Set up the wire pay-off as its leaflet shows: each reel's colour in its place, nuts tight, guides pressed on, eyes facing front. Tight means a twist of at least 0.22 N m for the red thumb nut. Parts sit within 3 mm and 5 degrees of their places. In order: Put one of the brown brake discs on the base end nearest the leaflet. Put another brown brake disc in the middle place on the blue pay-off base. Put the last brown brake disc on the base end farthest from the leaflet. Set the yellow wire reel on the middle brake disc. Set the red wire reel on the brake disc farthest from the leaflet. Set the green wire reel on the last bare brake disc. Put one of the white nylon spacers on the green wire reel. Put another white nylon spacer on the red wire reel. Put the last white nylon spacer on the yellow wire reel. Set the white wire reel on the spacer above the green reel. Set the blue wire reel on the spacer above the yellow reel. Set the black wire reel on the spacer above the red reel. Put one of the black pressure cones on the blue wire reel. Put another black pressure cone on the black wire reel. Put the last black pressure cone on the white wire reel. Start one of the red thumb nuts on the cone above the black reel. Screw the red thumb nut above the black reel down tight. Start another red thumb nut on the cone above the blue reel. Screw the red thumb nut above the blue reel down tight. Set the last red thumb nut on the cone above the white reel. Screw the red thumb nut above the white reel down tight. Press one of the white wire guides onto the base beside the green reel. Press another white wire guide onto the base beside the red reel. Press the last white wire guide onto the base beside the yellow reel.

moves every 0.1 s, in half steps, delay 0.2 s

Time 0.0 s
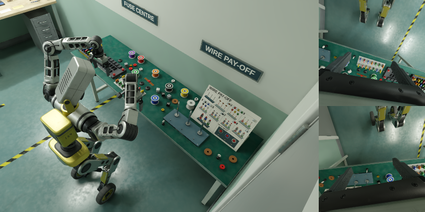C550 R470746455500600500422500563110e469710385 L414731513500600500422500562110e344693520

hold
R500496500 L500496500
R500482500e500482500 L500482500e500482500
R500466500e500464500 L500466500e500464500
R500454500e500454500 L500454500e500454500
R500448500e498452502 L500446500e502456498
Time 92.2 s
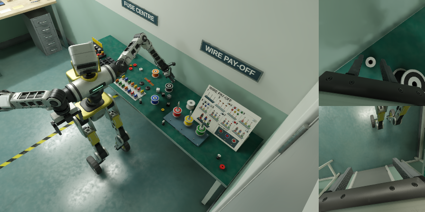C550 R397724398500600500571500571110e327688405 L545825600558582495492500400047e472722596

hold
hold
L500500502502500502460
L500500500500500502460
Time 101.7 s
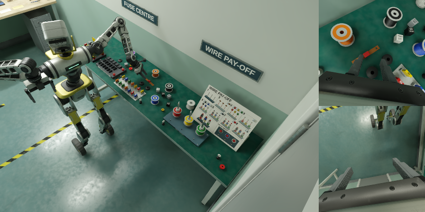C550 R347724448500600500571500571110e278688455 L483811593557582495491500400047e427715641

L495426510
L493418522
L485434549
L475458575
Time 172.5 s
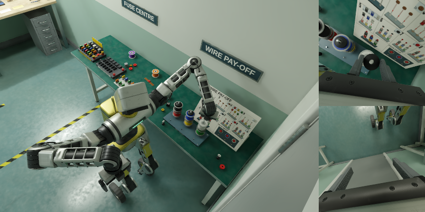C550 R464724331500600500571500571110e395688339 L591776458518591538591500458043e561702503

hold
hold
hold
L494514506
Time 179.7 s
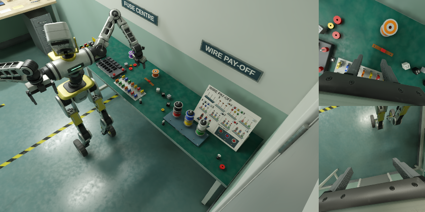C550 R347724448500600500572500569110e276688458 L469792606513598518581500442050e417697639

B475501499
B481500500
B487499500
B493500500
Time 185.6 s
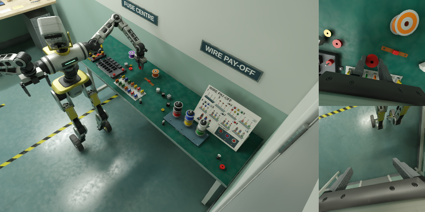C550 R336724459500600500572500569110e267688468 L473803606499600500571501429032e424717649

L525492445
L514496471
hold
hold
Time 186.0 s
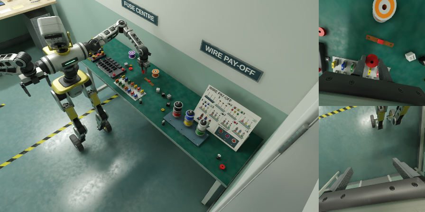C550 R336724459500600500572500569110e267688468 L478801594499600500571501429032e432726645

L500500500
B501500500
B507500500
B520500501
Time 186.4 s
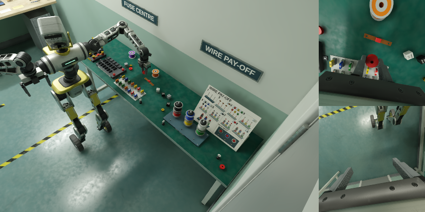C550 R336724459500600500572500569110e267688468 L479801594500600500571500429032e432726644

B534500502
B546500502
B555500502
B560500503
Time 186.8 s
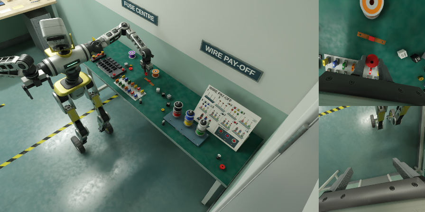C550 R347724448500600499572500570110e276688458 L490801583500600500571500430032e441726636

B562500503
B560500503
B555500502
B546500502
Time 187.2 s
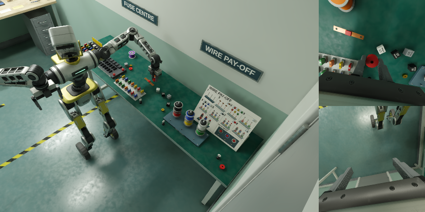C550 R367724429500600500571500570110e295688439 L508801565499600500572500430032e458726618

B535500502
B521500501
B508500500
hold
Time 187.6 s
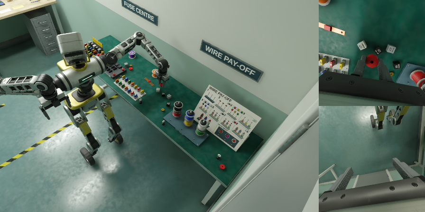C550 R377724419500600500571500570110e307688427 L517802557499600500572501431032e469726607

hold
hold
hold
hold
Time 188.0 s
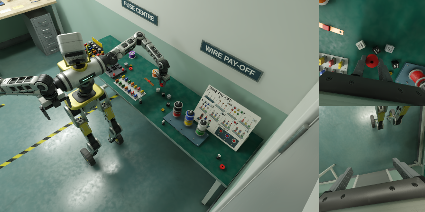C550 R376724420500600500571500570110e307688427 L517801557500600500572500431032e469726607

hold
L509486481
L521470457
L530456436
L537448422
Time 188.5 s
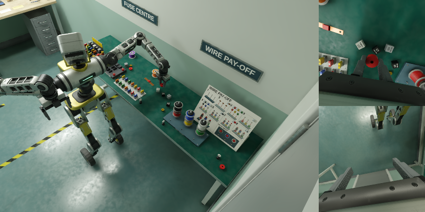C550 R376724420500600500571500570110e307688427 L519798552500600500572500431032e472729605

L539450414
L542454412500502498500
L542460410500502498500
L542466408
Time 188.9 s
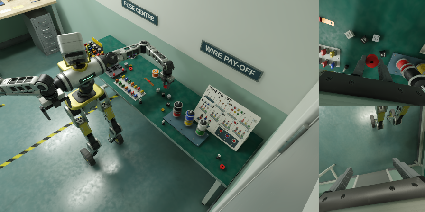C550 R376724420500600500571500570110e307688427 L527788535500600500572500430032e483744591

L544472407e543514390
L544478405e535490396
L544484405e527484393
L544490409500502498500e519480393
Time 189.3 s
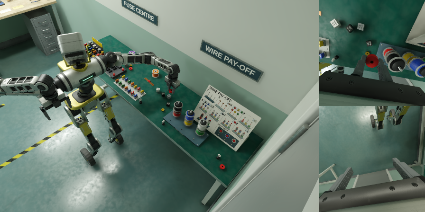C550 R376724420500600499571501570110e307688427 L535782517499600500571500430032e492748567

L537496424e508482410
L527498448
L514502475
L504502492
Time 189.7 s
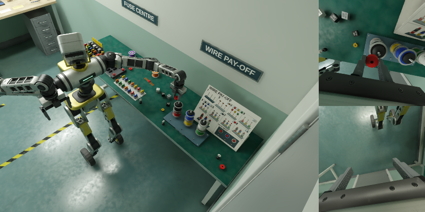C550 R376724420500600500571500570110e307688427 L543780499500600500571501429032e494744548

hold
hold
hold
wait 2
L500502502
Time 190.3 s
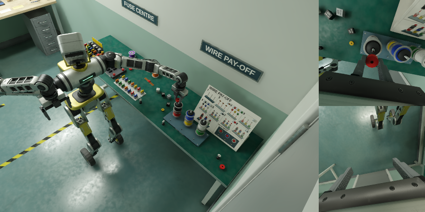C550 R376724420500600500571500570110e307688427 L544780497500600500571500429032e494744546

hold
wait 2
L509502509
L519508517
L515514513
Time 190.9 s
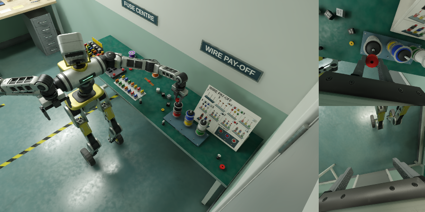C550 R376724420500600500571500570110e307688427 L544780498500600500571500429032e494744547

L508518506
L502520502
L500520500
hold
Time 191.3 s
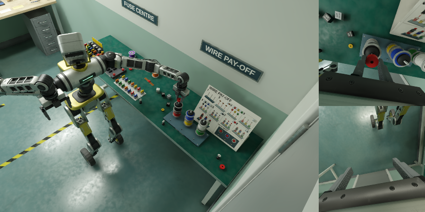C550 R376724420500600500571500570110e307688427 L547784500500600500571500429032e494745547

hold
L500500500
L500500500
L500502500
L500508500
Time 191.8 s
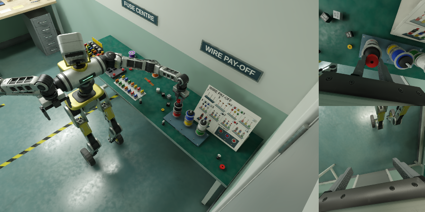C550 R376724420500600500571500570110e307688427 L547785500500600500571500429032e494745547

L500514500498508500500
L500512500498544500500
L500506500500584500500
L500504500500604500500
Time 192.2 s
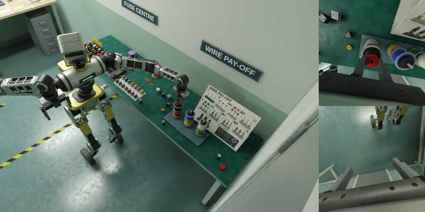C550 R376724420500600500571500570110e307688427 L547787500500600499554499416032e494746548

L500504498500610500500
L500504498500610500500
L500504498500610500500
L500504498500610500500
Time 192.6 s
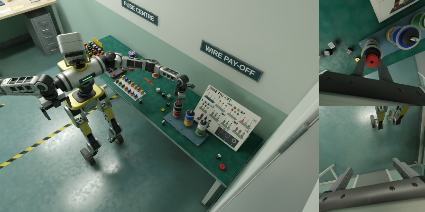C550 R376724420500600500571500570110e307688427 L547787500500600500478500403032e494745548

L500504498498610500500
L500504498498610500500
L500504496500610498500
L500504496498610500500
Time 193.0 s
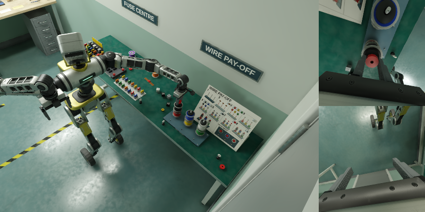C550 R376724420500600500571500570110e307688427 L547787500500600500420500440032e494743549

L500504496498610500500
L500504496498610500500
L498504496498610500500
L498504496498610500500
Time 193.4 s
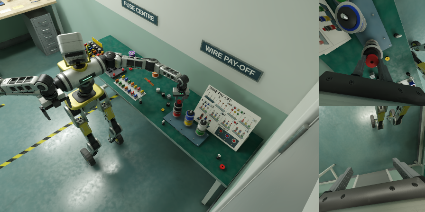C550 R376724420500600500571500570110e307688427 L547787501500600500401500516032e495742549

L498504496500610500500
L498504496500610500500
L498504496498610500500
L498504496498610500500
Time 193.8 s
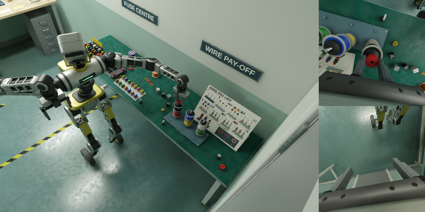C550 R376724420500600500571500570110e307688427 L547787500500600500443500582032e495742549

L498504498500610500500
L496504498500610500500
L496504498498604500500
L496504498498576500500
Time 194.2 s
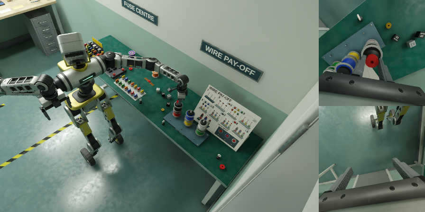C550 R376724420500600500571500570110e307688427 L547787500500600500529500596032e495741549

L498504498500544502513
L498502498500520502500
hold
L498498500
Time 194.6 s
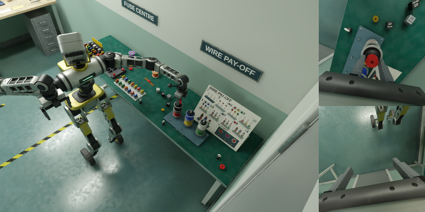C550 R376724420500600500571500570110e307688427 L547788500500600500555500583045e495741549

hold
hold
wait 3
L502500500500456500500
L502500500500410500500
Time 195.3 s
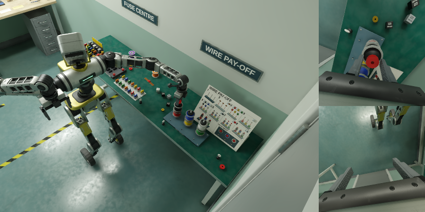C550 R376724420500600500571500570110e307688427 L547788500500600500555500583045e495741550

L500500500500390500500
L498500500500390500500
L500500500500388500500
L500500500500388500500
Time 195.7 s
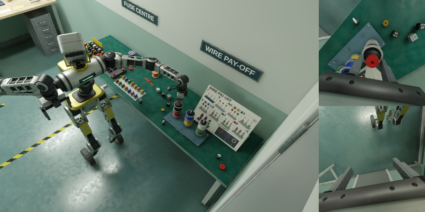C550 R376724420500600500571500570110e307688427 L547787500500600500496500600045e495741550

L500500500500388500500
L500500502500390500500
L500500500500390500500
L500500500500388500500
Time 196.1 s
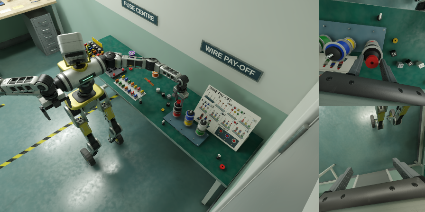C550 R376724420500600500571500570110e307688427 L547787500500600500424500565045e495742550

L500500500500388500500e498514496
L500500500500388500500
L500502500500388500500
L500500500500388500500
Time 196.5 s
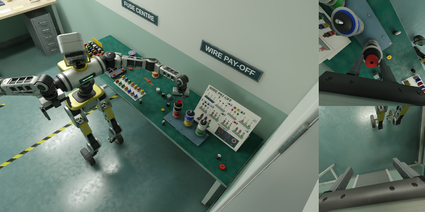C550 R376724420500600500571500570110e307688427 L547787500500600500401500488045e494744549

L500500500500390500500
L500500500500390500500
L500500502500388500500
L500500502500388500500
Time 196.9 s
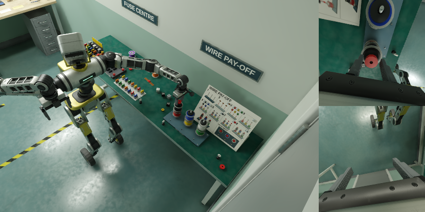C550 R376724420500600500571500570110e307688427 L547787500500600500441500419045e494745548

L500500500498390500500
L500500498500390500500
L500500500500388500500
L500500500500388500500
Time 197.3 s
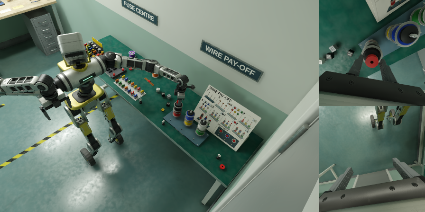C550 R376724420500600500571500570110e307688427 L547787500500600500519500402045e494746548

L500502502500388500500
L500500500500390500500
L500500500500390500500
L500500500500388500500
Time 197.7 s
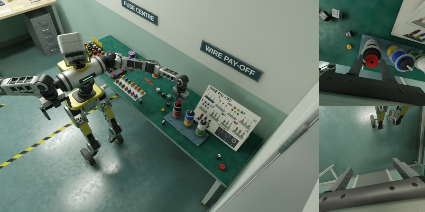C550 R376724420500600500571500570110e307688427 L547788500501600500585500448045e494747548

L500500500500388500500
L500500500498396500500
L500500500500434500500
hold
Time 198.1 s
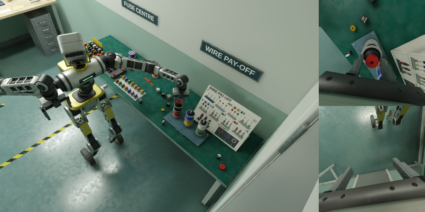C550 R376724420500600500571500570110e307688427 L547787500501600500597499526045e494748547

hold
L500500500500500500460
L500500500498500500460
L500500500498500500460
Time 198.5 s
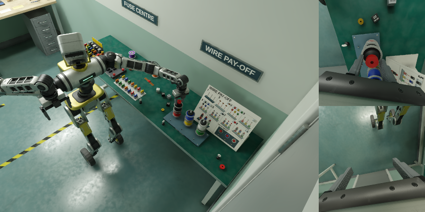C550 R376724420500600500571500570110e307688427 L547787500501600500590499544045e494748547

L498500500500500500490
L498500500500508500490
L498500500500546502490
L498500500500586500500
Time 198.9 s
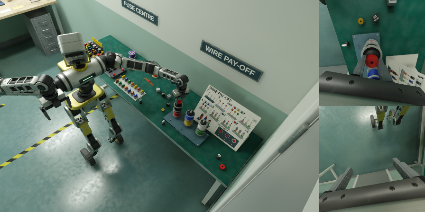C550 R376724420500600500571500570110e307688427 L547787500501600500590499544032e494748547

L498500500500606500500
L498500500500610500500
L498500500500610500500
L498500500502610500500
